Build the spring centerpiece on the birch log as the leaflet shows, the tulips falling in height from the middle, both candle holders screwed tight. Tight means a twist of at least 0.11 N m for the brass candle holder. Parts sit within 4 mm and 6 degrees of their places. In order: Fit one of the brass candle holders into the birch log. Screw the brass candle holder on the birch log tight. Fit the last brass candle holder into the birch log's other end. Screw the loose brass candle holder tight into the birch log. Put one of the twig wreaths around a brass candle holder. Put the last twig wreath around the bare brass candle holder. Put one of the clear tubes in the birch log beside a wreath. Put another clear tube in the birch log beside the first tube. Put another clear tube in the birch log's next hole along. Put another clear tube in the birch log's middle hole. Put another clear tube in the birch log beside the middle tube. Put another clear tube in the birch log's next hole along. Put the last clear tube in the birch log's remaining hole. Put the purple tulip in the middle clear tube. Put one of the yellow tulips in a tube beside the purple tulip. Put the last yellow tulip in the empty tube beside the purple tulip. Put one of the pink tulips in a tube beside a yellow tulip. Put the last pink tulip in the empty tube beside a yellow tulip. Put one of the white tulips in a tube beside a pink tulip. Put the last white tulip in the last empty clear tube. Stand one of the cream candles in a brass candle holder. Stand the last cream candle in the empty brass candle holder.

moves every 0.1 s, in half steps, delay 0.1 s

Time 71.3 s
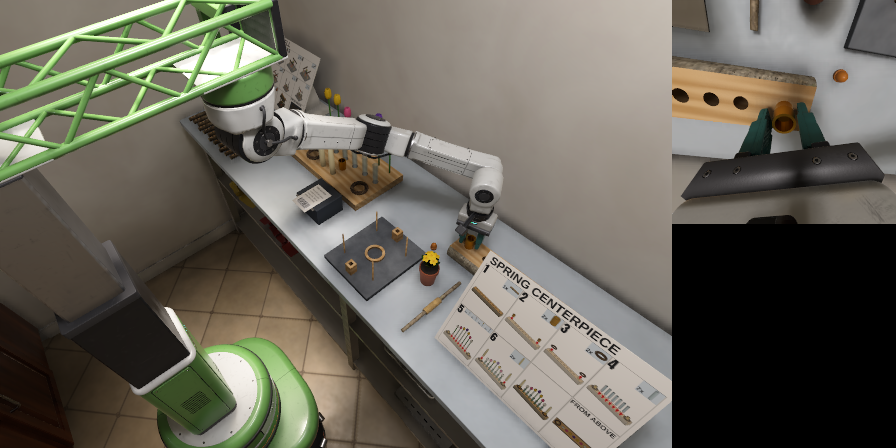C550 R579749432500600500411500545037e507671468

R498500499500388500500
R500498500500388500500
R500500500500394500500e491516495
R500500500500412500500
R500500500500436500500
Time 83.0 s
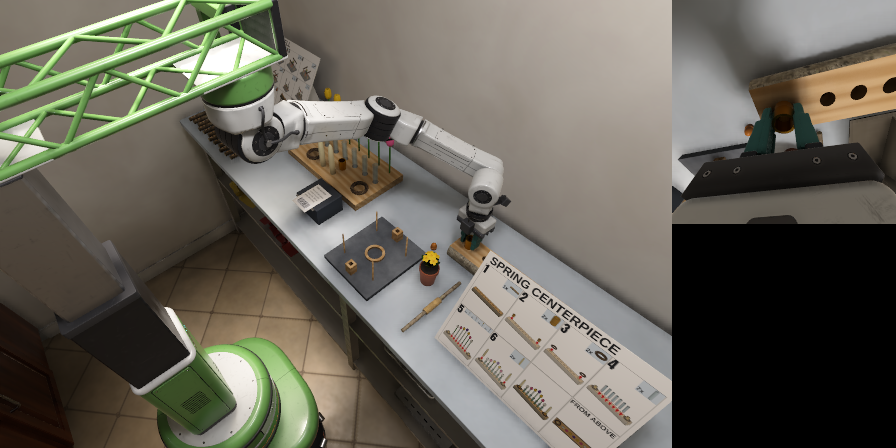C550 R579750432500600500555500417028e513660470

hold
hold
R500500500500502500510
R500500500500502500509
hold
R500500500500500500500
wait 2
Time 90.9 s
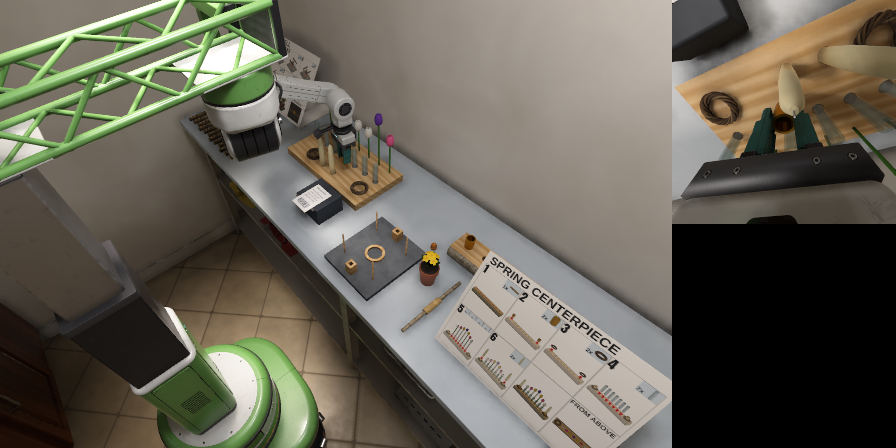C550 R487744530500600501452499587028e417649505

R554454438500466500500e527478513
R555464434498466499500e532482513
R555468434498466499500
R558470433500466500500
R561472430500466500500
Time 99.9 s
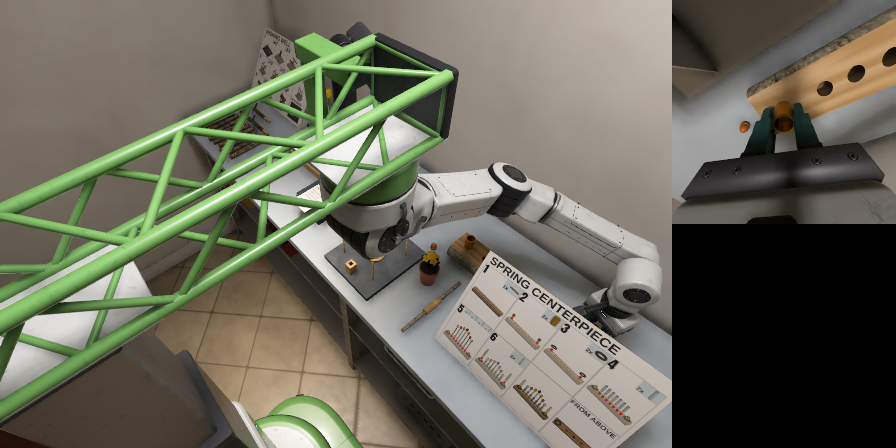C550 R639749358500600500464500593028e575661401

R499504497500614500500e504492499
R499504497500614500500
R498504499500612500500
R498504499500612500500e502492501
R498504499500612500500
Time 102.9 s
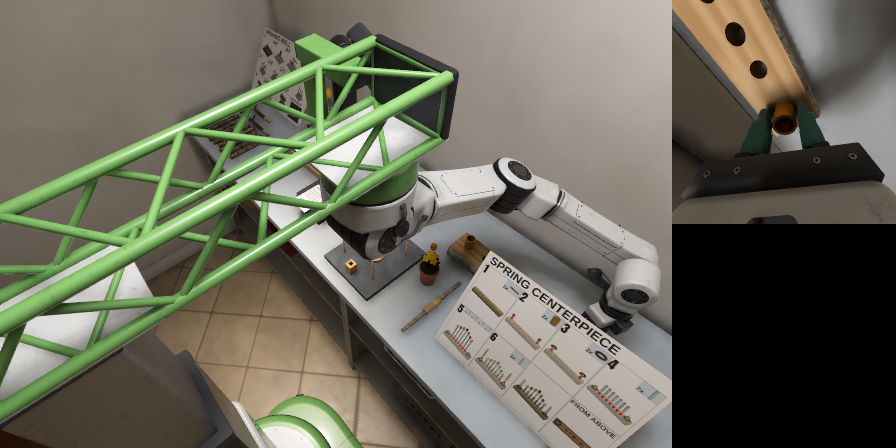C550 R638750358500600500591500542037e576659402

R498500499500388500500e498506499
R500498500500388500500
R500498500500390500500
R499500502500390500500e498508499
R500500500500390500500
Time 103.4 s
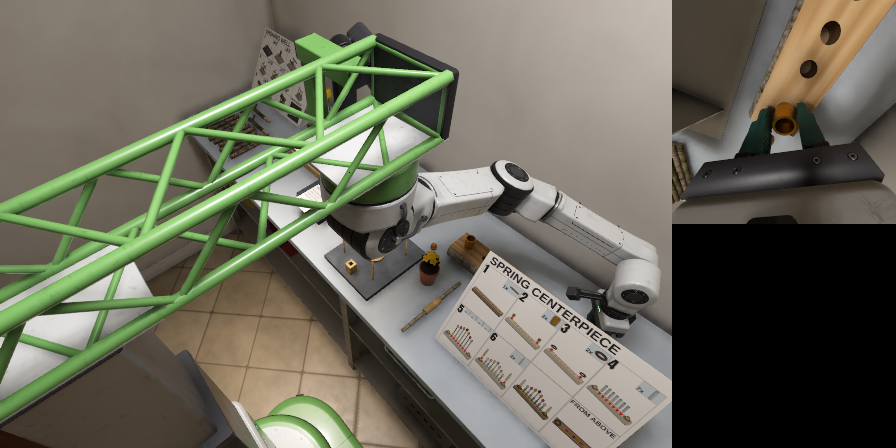C550 R638750358500600500512500599037e575661402

R501500498500390500500e499506497
R498500499500390500500
R500498500500388500500
R500498500500388500500e496510499
R500500500500390500500
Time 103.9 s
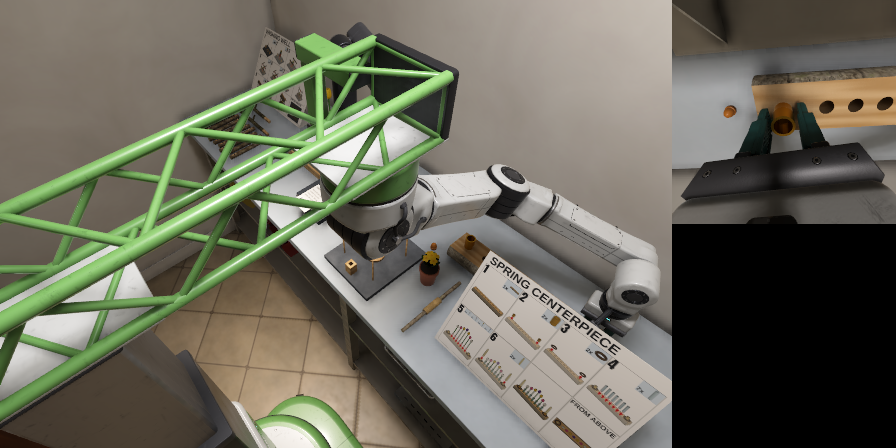C550 R638750358500600500422500562037e574663401

R498500499500390500500e496508499
R498500499500390500500
R501498498500394500500
R500500500500412500500e496510499
R500500500500436500500
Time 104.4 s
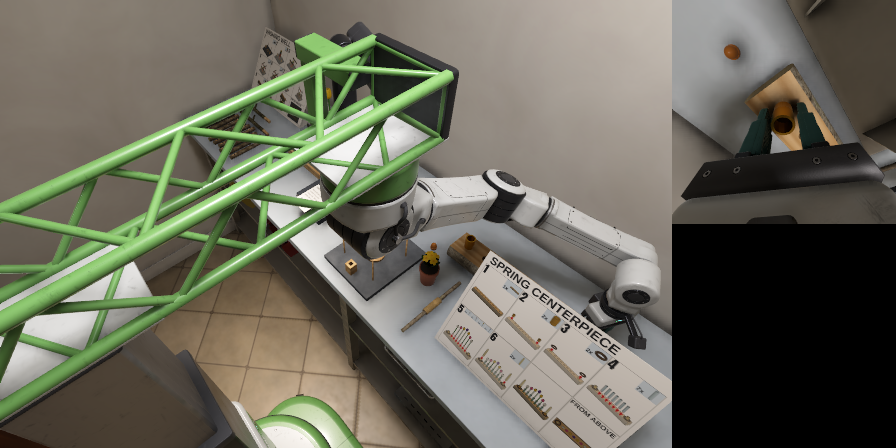C550 R638750358499600500406499467037e572666401

R500498500500464500500
hold
hold
R500500500501502498486
hold
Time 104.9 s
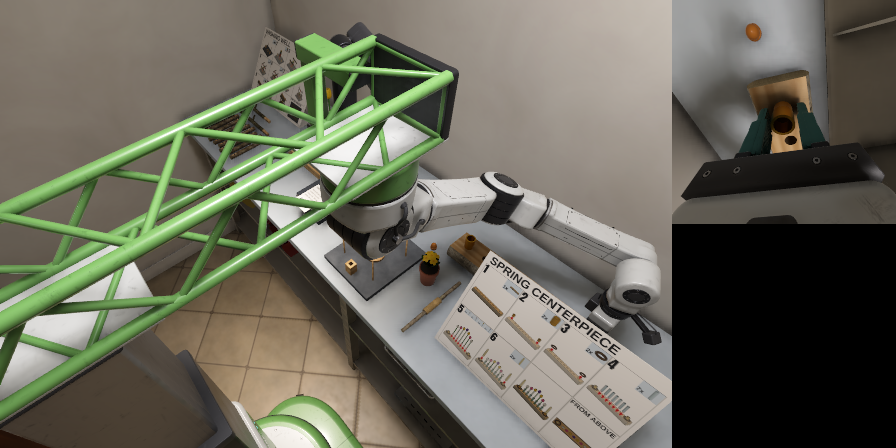C550 R638750358499600500420499440037e572667401

R500498500500500500500
hold
hold
hold
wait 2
R498500499500522500490
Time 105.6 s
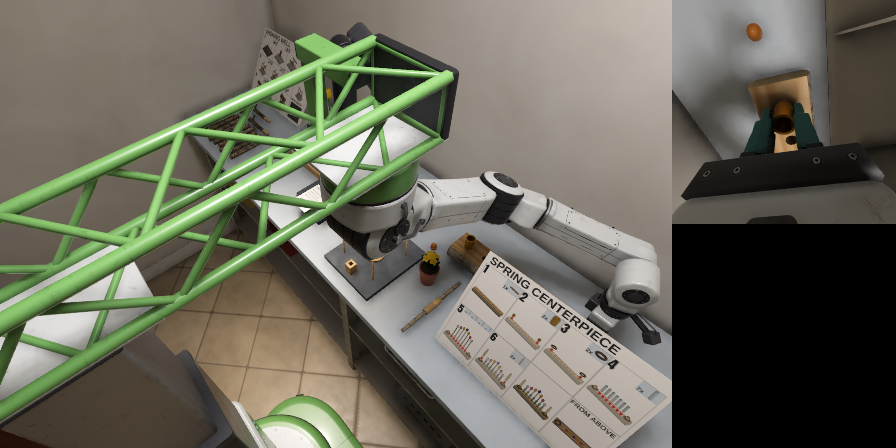C550 R638750358500600500420500440029e572667401

R498500499500550500500
R498500499500578500500e506488502
R498500499500598500500
R498500499500610500500
R498500499500612500500e508486501
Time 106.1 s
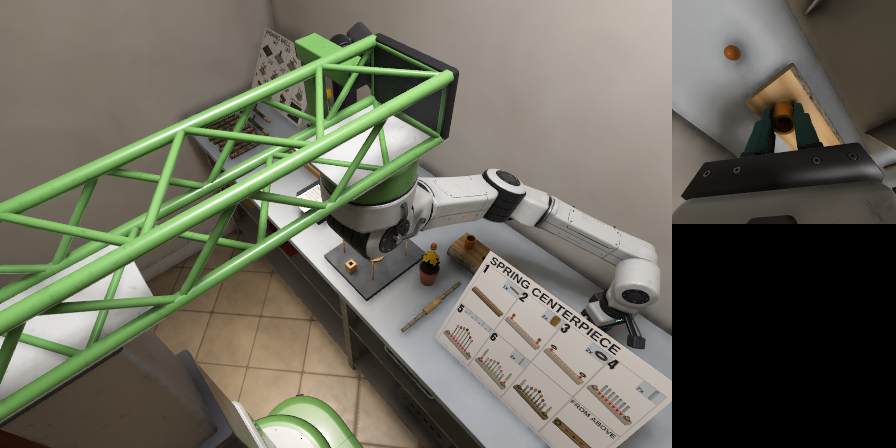C550 R639750359500600500401500488029e573665401

R498500499500612500500
R496500499500612500500
R496500499500612500500e508488501
R498500499500612500500
R498500499502612501500
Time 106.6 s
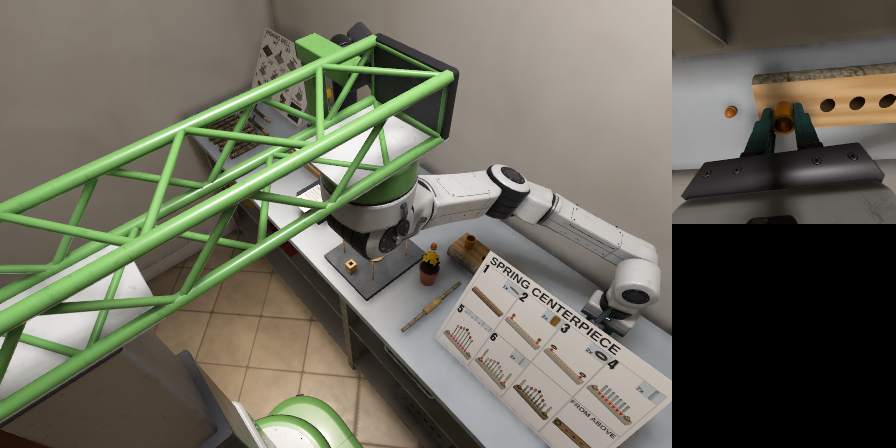C550 R639750358500600500438500578029e574662401

R498500499502612501500e504490499
R497500501500612500500
R497500501500612500500e504488501
R497500501500612500500
R497500501500612500500
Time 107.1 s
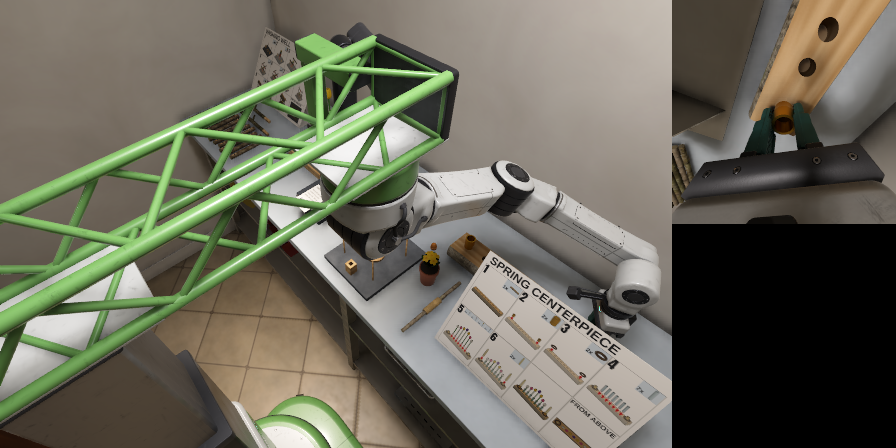C550 R639750358500600500534500594029e575660401

R497500501500610500500e504492501
R497500501500610500500
R497500501500612500500
R497500501500612500500e501492503
R499500502500612500500
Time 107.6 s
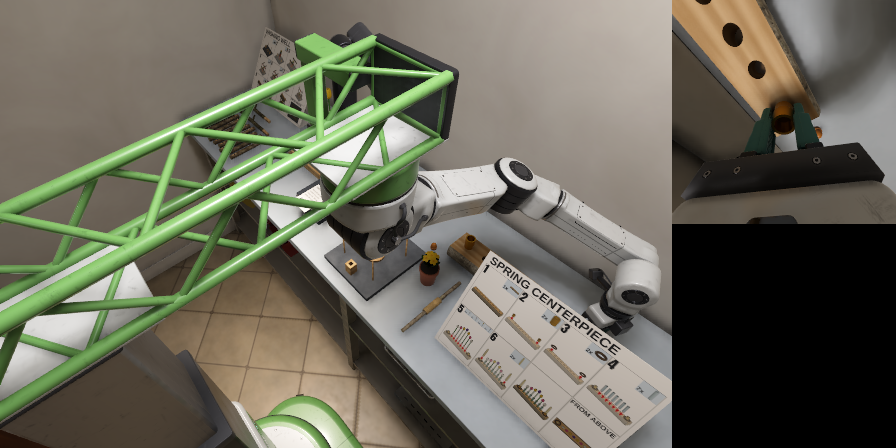C550 R639750358500600500595500530029e576659401

R499500502500612500500
R499500502501610498500e504492501
R499500502500606500500
R499500502500588500500
R499500502500564500510
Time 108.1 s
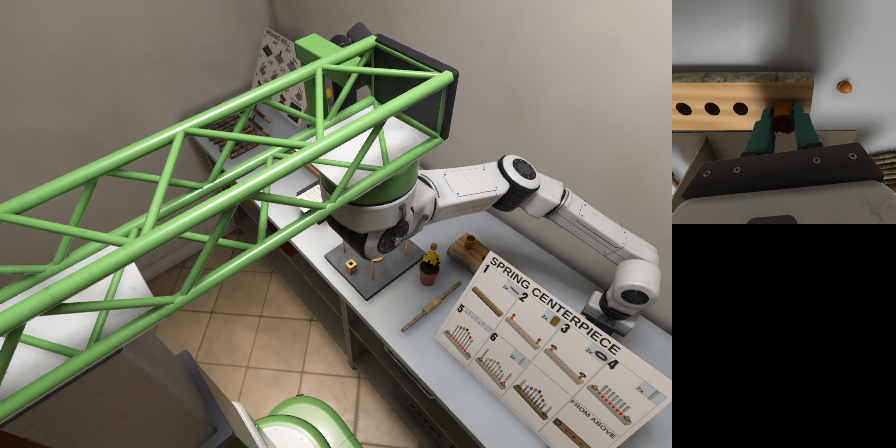C550 R638750358500600500569500428029e577657401

R499500502500536500508
hold
hold
hold
hold
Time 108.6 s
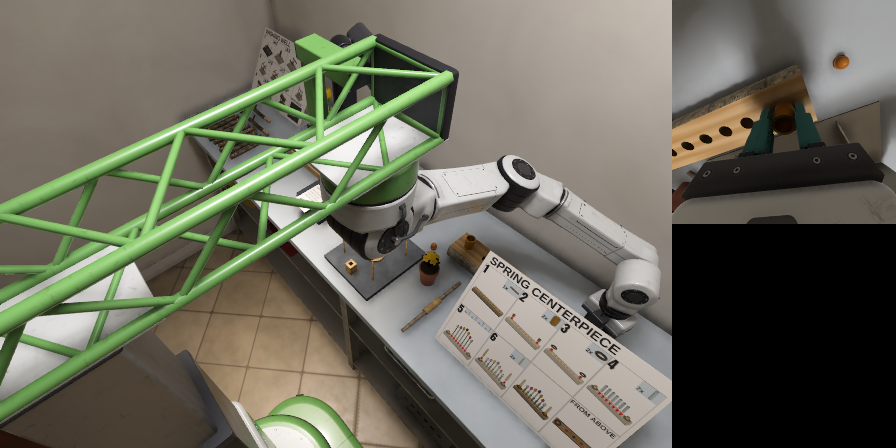C550 R638750358500600500544500410036e577657401

R501500498500496500500
R501500498500476500500e500494500
R500498500500452500500
R500498500500424500500
R498500499500402500500e497504501
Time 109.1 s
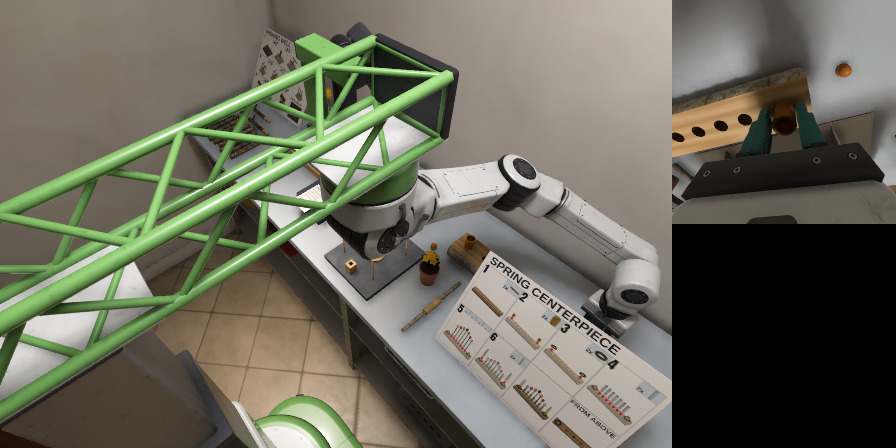C550 R638750358500600500559500419037e577656401

R498500499500392500500
R500498500500390500500e500502500
R500500500500390500500
R502498501500390500500
R500500500500388500500e498504499
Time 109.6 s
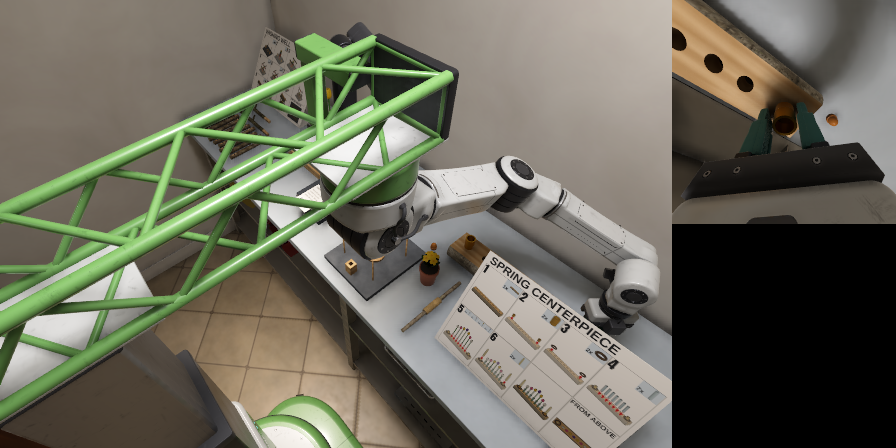C550 R638750358500600500600500492037e576658401

R500500500502388501500
R500500500502390501500
R498498499500390500500e497506501
R498498499500390500500
R500498500500390500500
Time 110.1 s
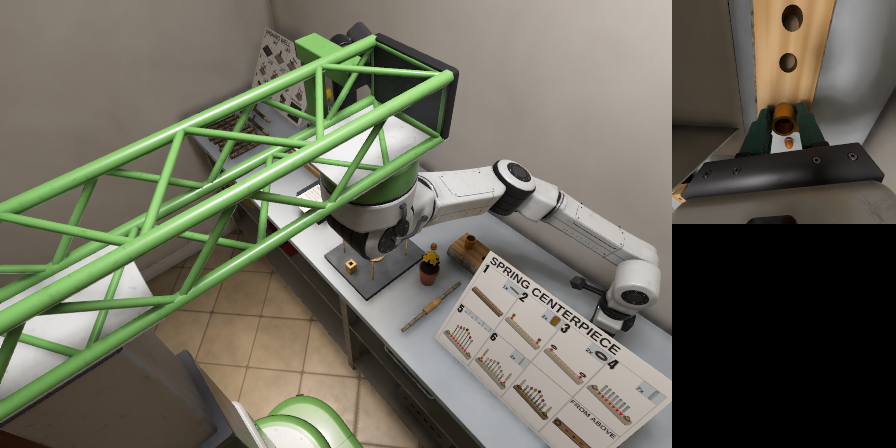C550 R638750358500600500551500586037e576660401

R500500500500388500500e496508501
R499500502500388500500
R500500500500390500500e496506501
R500500500500390500500
R501498498500390500500
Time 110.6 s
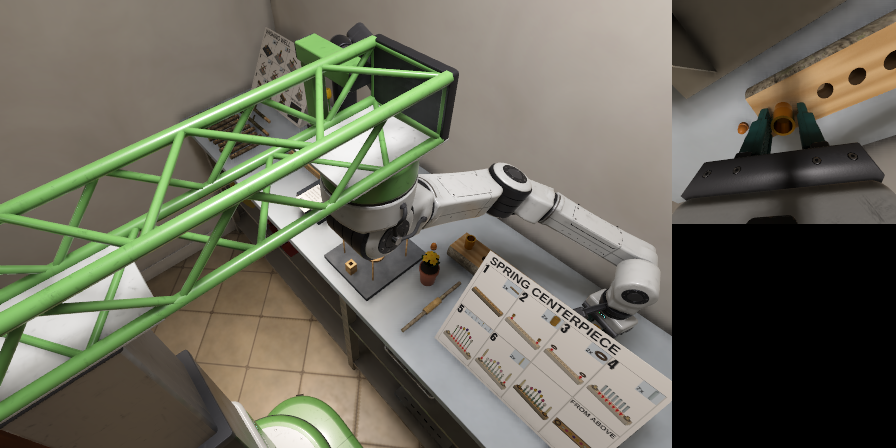C550 R638750358500600500453500588037e574662401

R498500499500390500500e496508501
R498500499500390500500
R500500500500388500500
R500500500500388500500e494512498
R500498500500394500500
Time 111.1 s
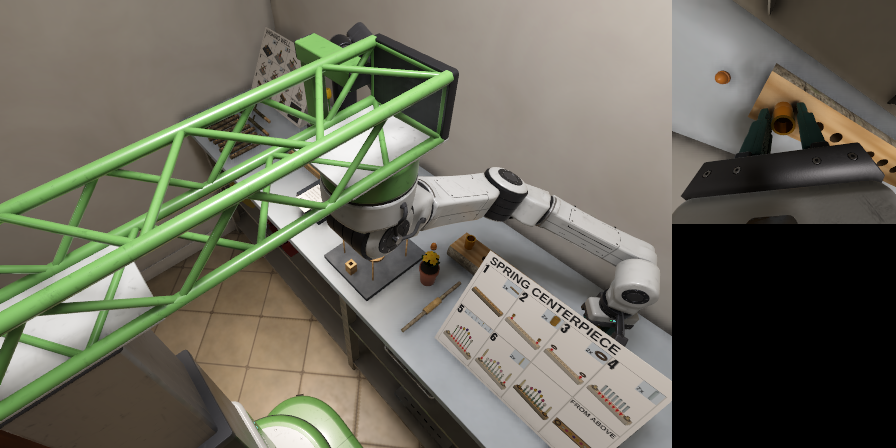C550 R638750358499600500400499506037e573665401

R500498500500412500500
R499500497500436500500e498506499
R500500500500466500500
R500498500500488500500
hold
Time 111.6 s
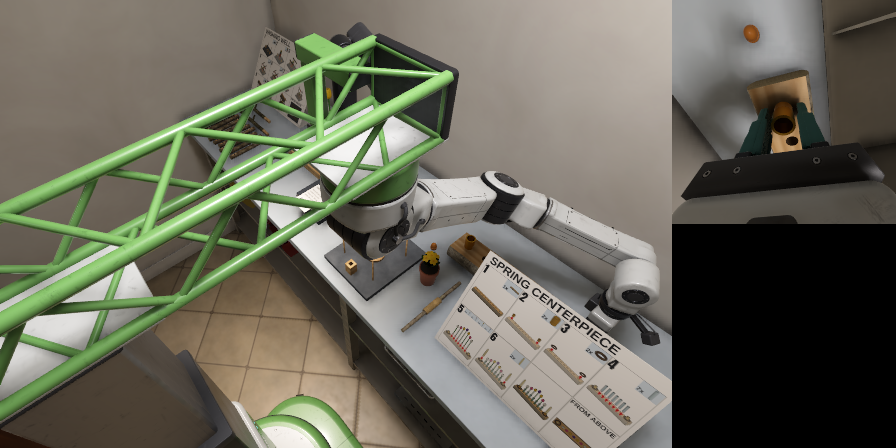C550 R638750358500600499419499442037e572667401

R500500500500500500486
hold
hold
hold
hold
hold
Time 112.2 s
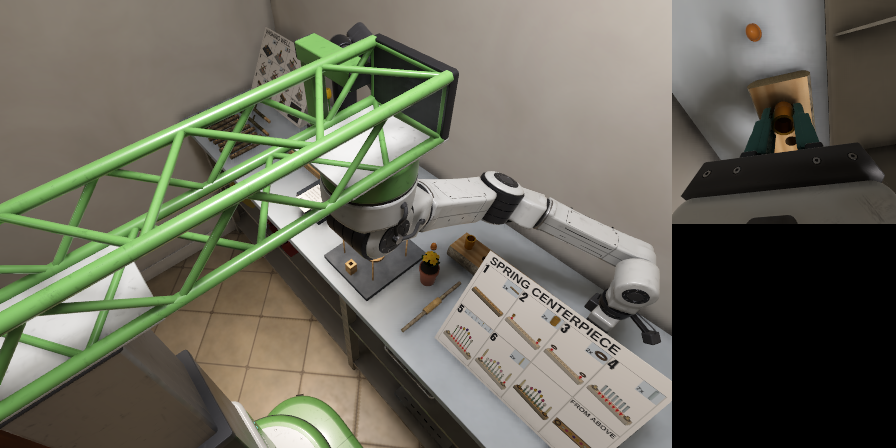C550 R638750358500600499420499440028e572667401

R500498500500502500492
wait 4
R501498498
hold
hold
R501498498500522500500
R501498498500548500500
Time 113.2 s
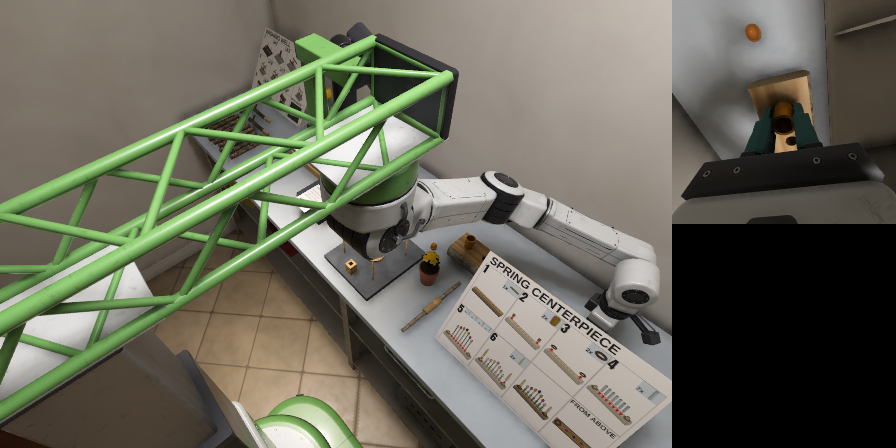C550 R638750358500600499420499440028e572667401

R501498498500578500500e506488500
R501498498500600500500
R499498497500608500500
R499498497500610500500e508486501
R499498497500612500500
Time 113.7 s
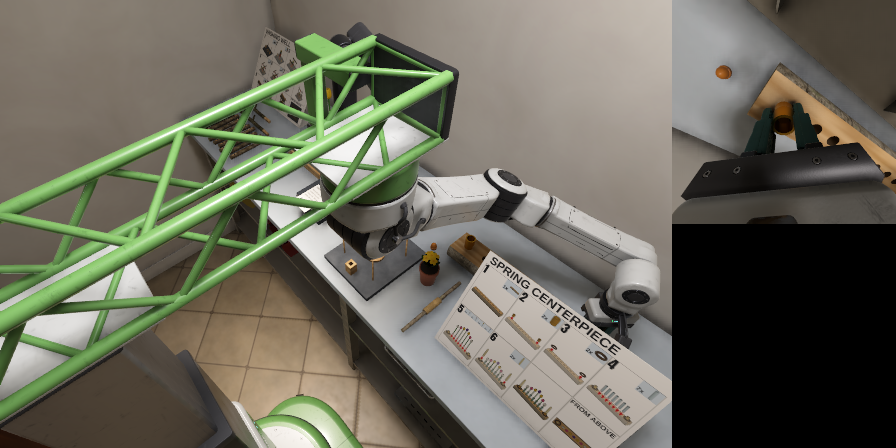C550 R639750358500600500402500518028e573665401

R499498497500612500500
R499498497500610500500e506486500
R499498497500610500500
R499498497500610500500
R498498499500610500500e504488501
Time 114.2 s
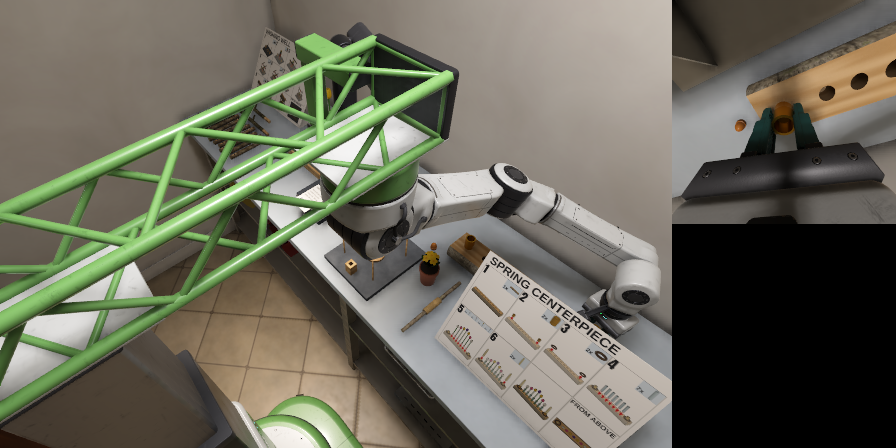C550 R639750358500600500464500593028e575662401

R498498499500612500500
R498498499500612500500
R498498499500610500500e503490503
R498498499500610500500
R498498499500612500500
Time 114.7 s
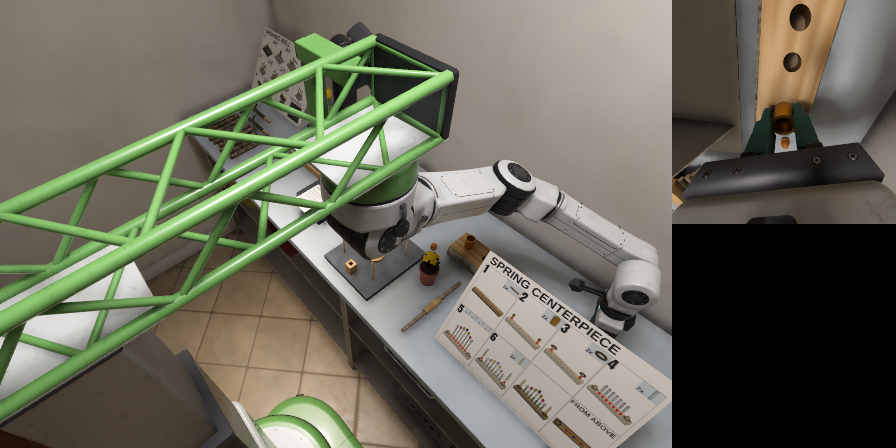C550 R639750358500600500553500585028e576660401

R498498499500612500500e504490501
R498498499500610500500
R498498499500610500500
R500498500500610500500e502492501
R500498500500612500500
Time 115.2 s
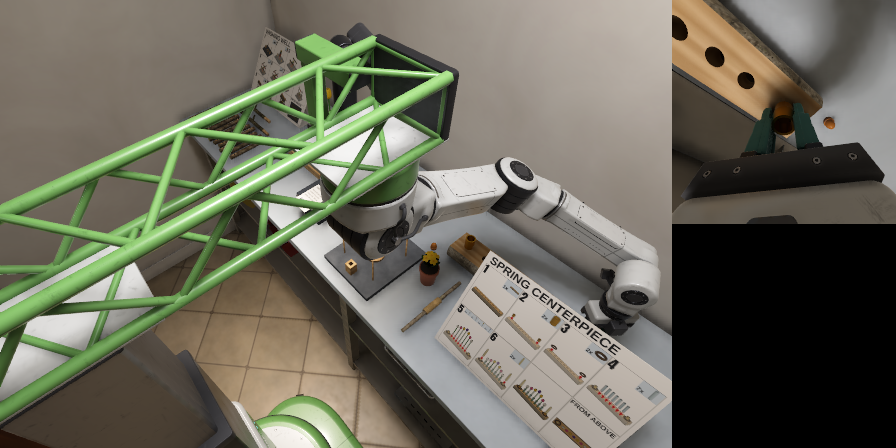C550 R639750358500600500599500489028e576658401

R500498500500612500500e502490501
R500498500500606500500
R500498500500588500500
R500498500500564500510
R500498500500534500509
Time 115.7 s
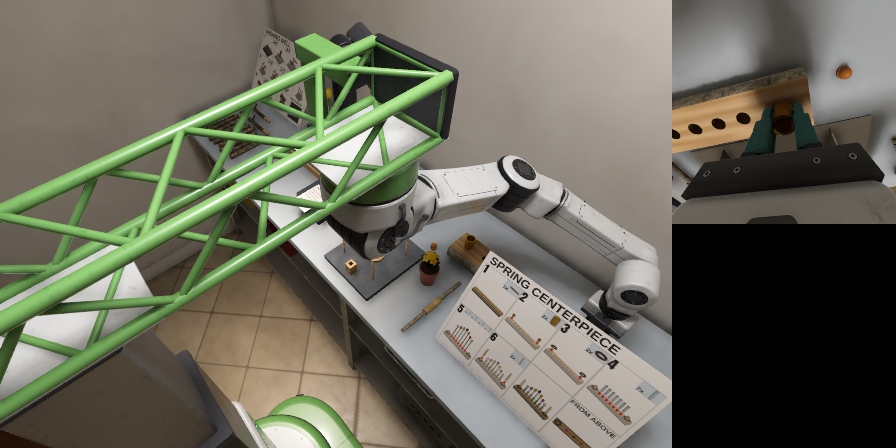C550 R638750358500600500557500418028e577657401

R500498500500512500500
hold
hold
hold
R500500500500496500500e502494501
R500500500500478500500e502494501
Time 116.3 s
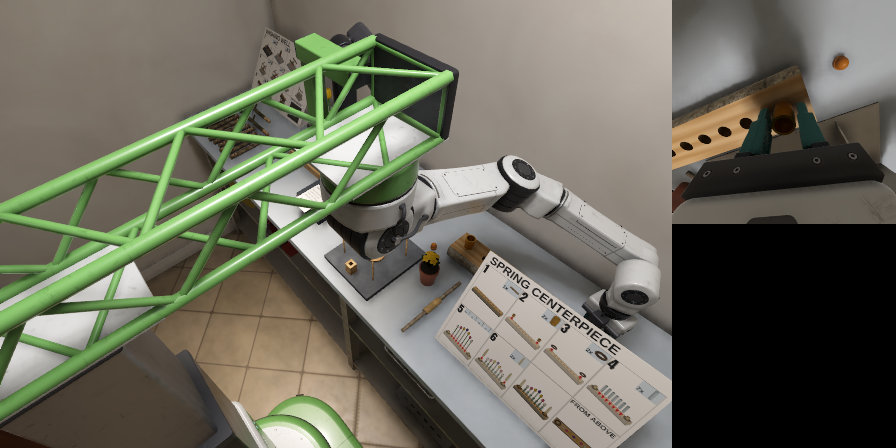C550 R638750358500600500544500410037e577657401

R500498500500454500500
R500498500500424500500
R500500500500400500500e498504499
R498500499500392500500
R500500500500390500500
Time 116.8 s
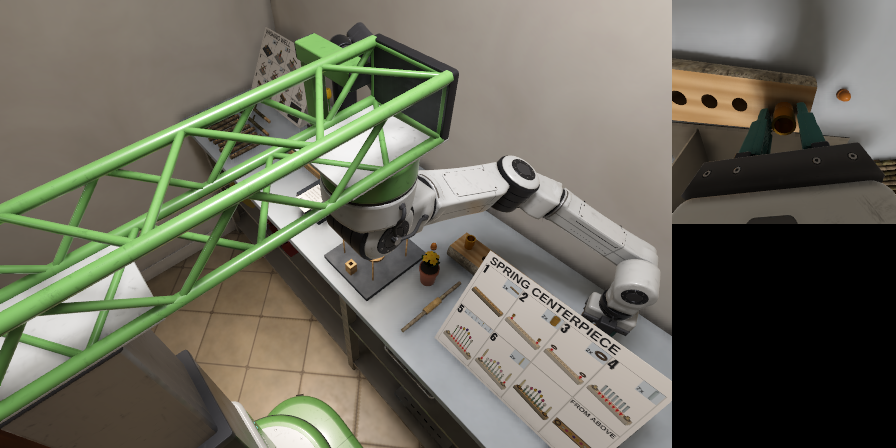C550 R639750358500600500588500453037e577657401

R500500500500390500500e498504499
R500498500500388500500
R500498500500388500500
R498500499500390500500e500504500
R500500500500390500500
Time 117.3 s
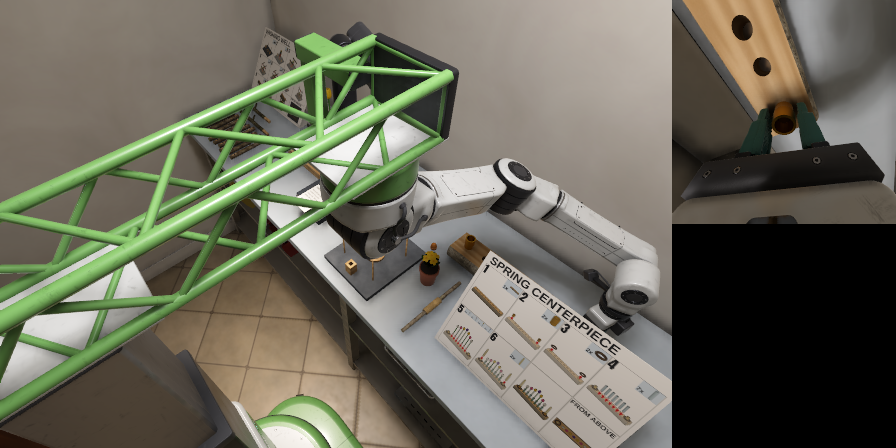C550 R639750358500600500586500551037e576659401

R500498500500390500500
R497500501500388500500e498506499
R500500500500388500500
R500498500500390500500
R500500500500390500500e498508499
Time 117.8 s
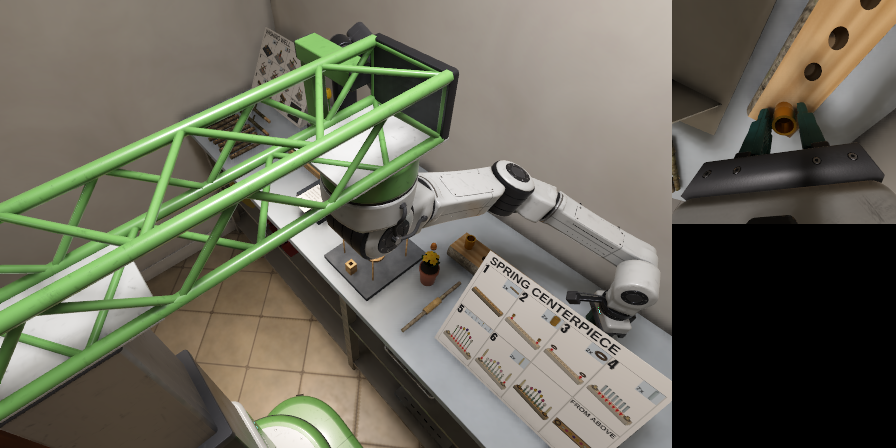C550 R639750358500600500502500600037e575660401

R500500500500390500500
R499500497500390500500
R498498499500388500500e496508499
R500498500500388500500
R500498500500390500500e496508499
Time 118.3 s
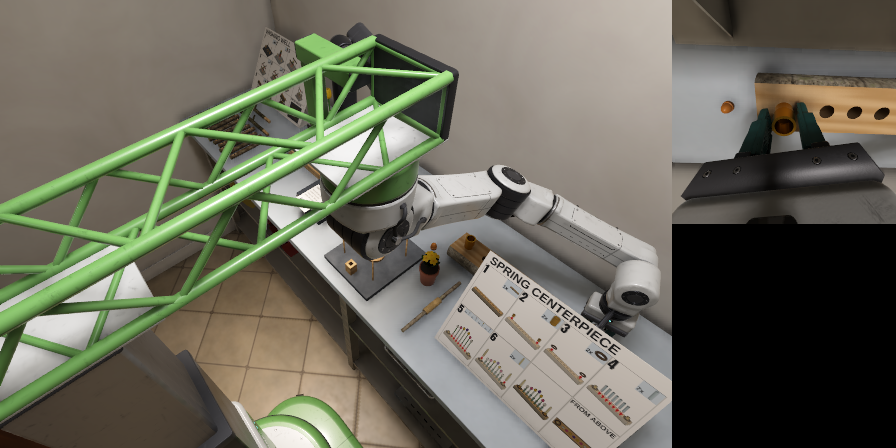C550 R638750358500600500422500562037e574663401

R500500500500390500500
R500500500500390500500e494510500
R498500499500394500500
R500500500500412500500
R501500498500436500500e496506501
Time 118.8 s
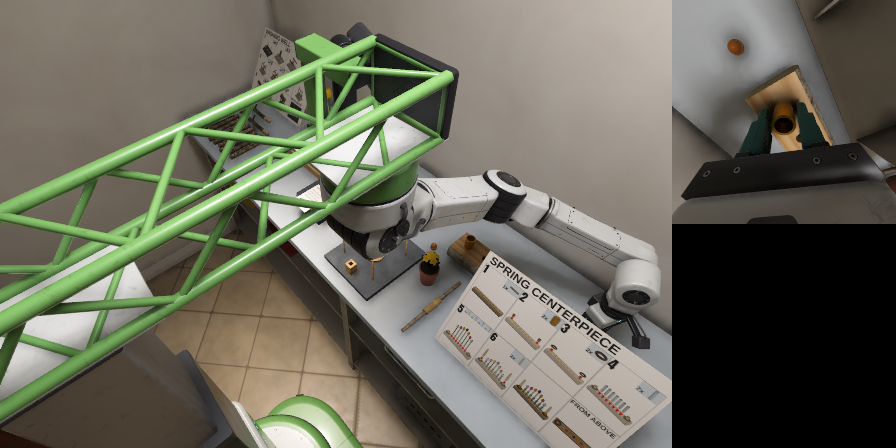C550 R638750358499600500409499459037e573666401

R500498500500466500500
R500498500501488498500
hold
R500500500500500500486
hold
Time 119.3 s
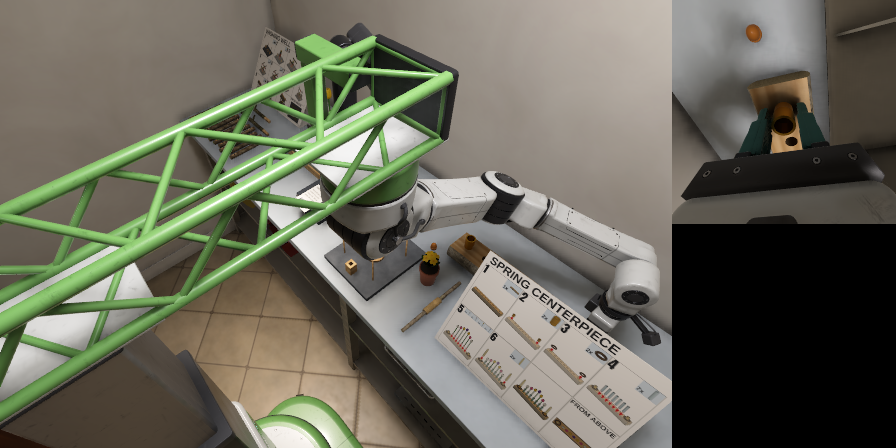C550 R638750358500600500420500440037e572667401

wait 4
R498500499500500500491
hold
hold
R498500499500524500500
R498500499500550500500
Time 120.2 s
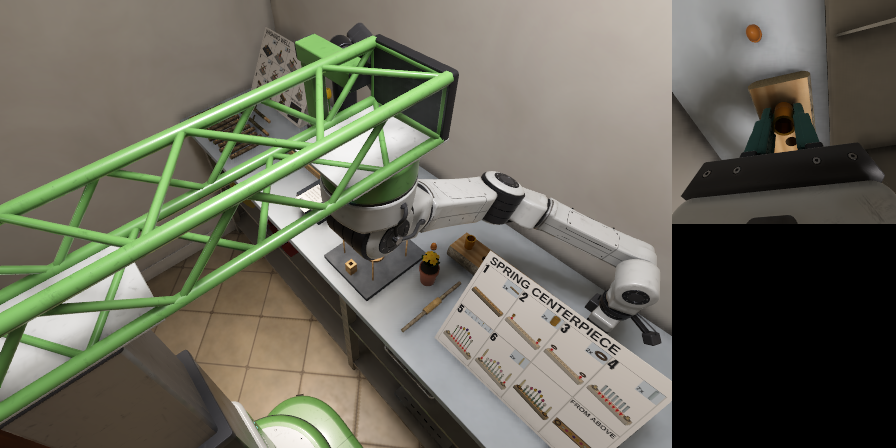C550 R639750358500600500420500440029e572667401

R498500499500578500500e506488500
R498500499500598500500
R498500499500610500500
R500500500500612500500e506486502
R500500500500612500500
